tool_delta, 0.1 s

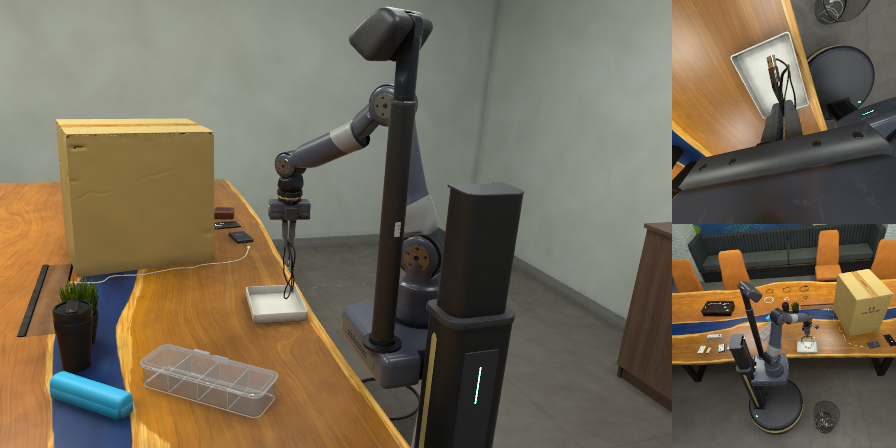R -103 531 1538, 0 100 0, 98 0 21, 6. Camera 1491, 2 29 96, 100 -6 0

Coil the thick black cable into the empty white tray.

R499501501500500500494
